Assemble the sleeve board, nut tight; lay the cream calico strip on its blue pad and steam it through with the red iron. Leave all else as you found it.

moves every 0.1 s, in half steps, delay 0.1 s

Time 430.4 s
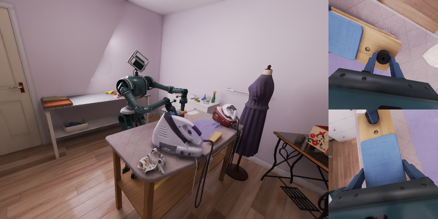C519 R535638611544579542568502427099e450613547 L565634638500600499567501575036e529590703

L499500502503612497500
L499500502503612497500
L499500502503612497500
L500502500503614497500
L500502500501612498500
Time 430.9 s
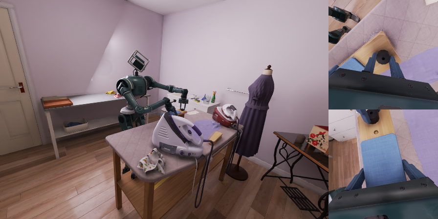C519 R535638611543579542568502427099e450613547 L565634638499600500598501480036e530587703

L500500500500610497500
L500500500500612497500e502486507
L500502500501612498500
L500502500501612498500
L500502500500612500500
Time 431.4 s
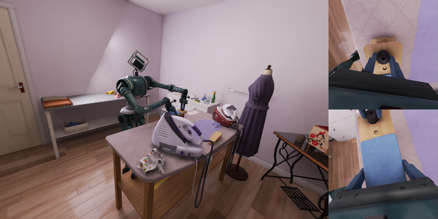C519 R535638611544580542568502426099e450613547 L565634638500600500532500405036e531584704

L500502500501612498500
L500502500501608498500
L500502500501594498500
L500502500501570498500
L500502500501538498500
